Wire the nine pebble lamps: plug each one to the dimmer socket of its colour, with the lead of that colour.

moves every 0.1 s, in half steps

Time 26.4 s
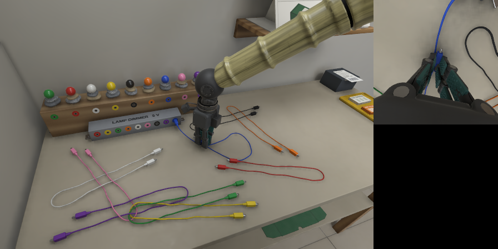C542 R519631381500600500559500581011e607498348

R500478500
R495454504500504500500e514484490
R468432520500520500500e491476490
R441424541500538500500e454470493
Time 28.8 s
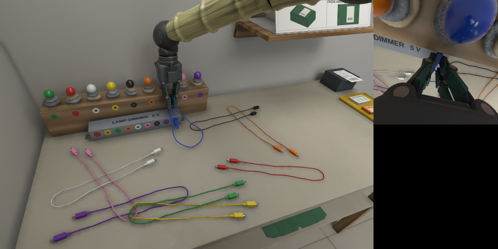C542 R489610410505599485595500530011e570502351

R494500521504500501500
R494500521
hold
R496500516
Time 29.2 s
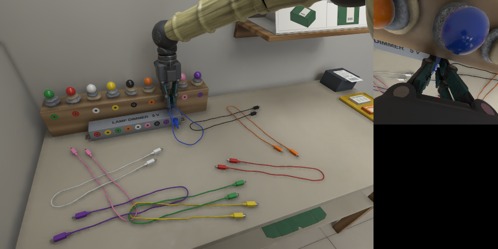C542 R488610411505599485595500530011e569503351

hold
hold
hold
hold
R494500516
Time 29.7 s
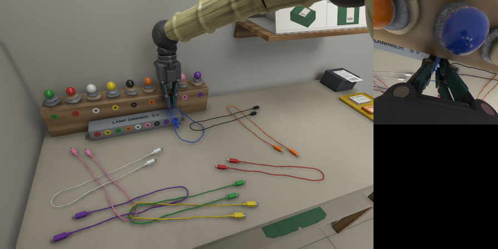C542 R488610411505599485595500531011e569503351

R495500518
hold
hold
hold
R497500511
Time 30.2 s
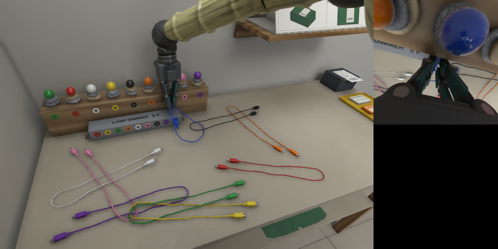C542 R488610411505599484595500531011e568503351

R499500502505500503517
R501500502
Re510498499
R499498498
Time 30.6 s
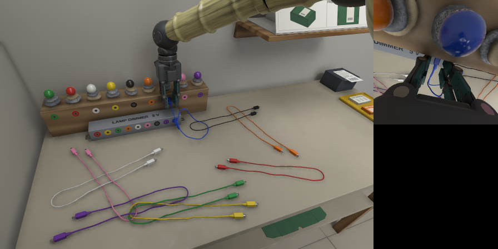C542 R488611412504599486595500531028e570503351

R499494496504500501500
R498480494511500503500
R500466487519502507503
R496460457521512506500
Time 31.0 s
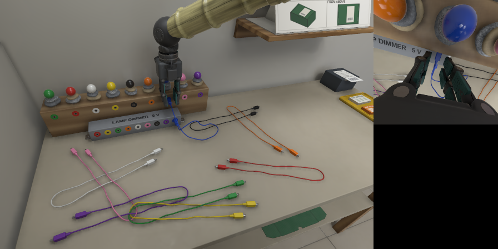C542 R488606410501600495596500529031e573497349

R488468426515526502510e517434468
R476492420506548500500
R467514426502570499509
R465526433500580500500
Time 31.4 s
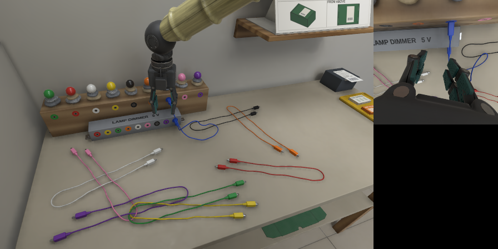C542 R483606394500600501599500489050e571485342

R465526431500582500510e434462468
R466524429500582500500e433464464
R467522431500582500508e427464457
R468522434500578500500e424468456
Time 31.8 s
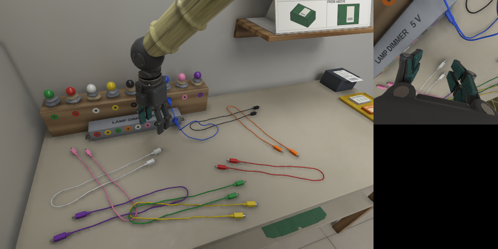C542 R476611379500600500575500434068e556476334

R469522438500572500504e429474457
R477516452500556500500
R484510469500536500500
R492504486498518501500
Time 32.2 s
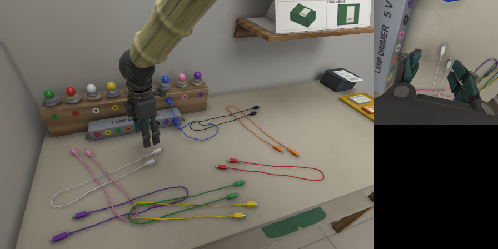C542 R471614370500600501546500411072e543472325

R498502494498506501500
hold
hold
hold
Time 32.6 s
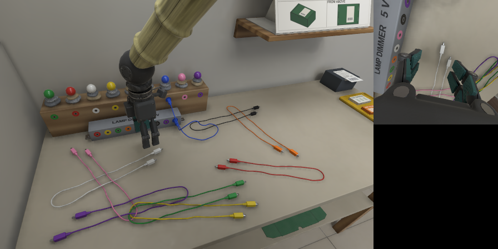C542 R471615370500600500545500411073e542472325

hold
hold
R499500498
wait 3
R512514490500488500460
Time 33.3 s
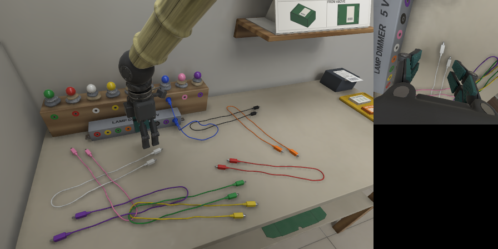C542 R471615370500600500545500411072e542472325

R520532484500480500460
R517550487500484500460
R507558494500492500475e485530519
R501558498e482532518
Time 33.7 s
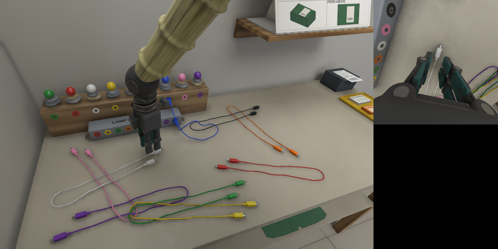C542 R474624367500600500555500416024e541476328

R502546499e483526511
R501526498e490516507
R499506498
hold
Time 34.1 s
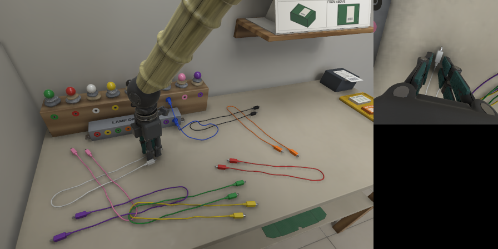C542 R474631367500600500555500416025e539480330

R500500500500500500476
R500500500
hold
hold
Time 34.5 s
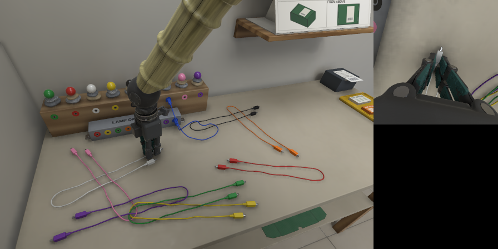C542 R474631367500600500555500416011e539480330

hold
hold
R500480500
R500458500
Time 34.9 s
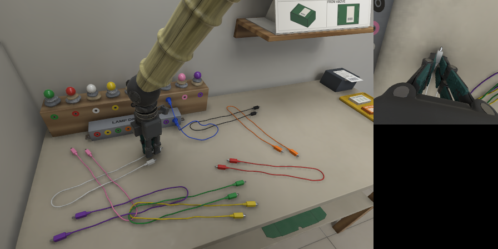C542 R474628367500600500555500416011e540479330

R496430501500492500500
R492416507500478500500e543466491
R484434517500452500500e550492512
R479466527500430500500e543522533
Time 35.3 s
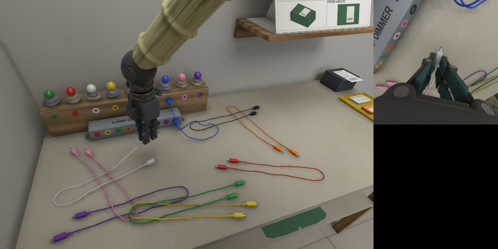C542 R472614369500600500574500433011e548473329

R473484535500420500500e535538540
R472486533500418500500e530542539
R474486531500418500500e525544536
R474488531500418500500e521544535
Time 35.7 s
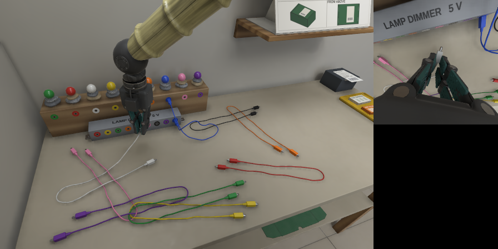C542 R466611377500600500599500488011e554482337

R474504531500422500500
R477520528500430500500
R486542517500456500500
R493556506501480502500e489542518
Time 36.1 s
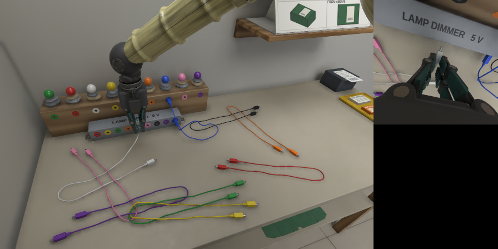C542 R462617382501600500596499530011e554492343

R498556501e489534514
R500544500e490524509
R500524500
hold
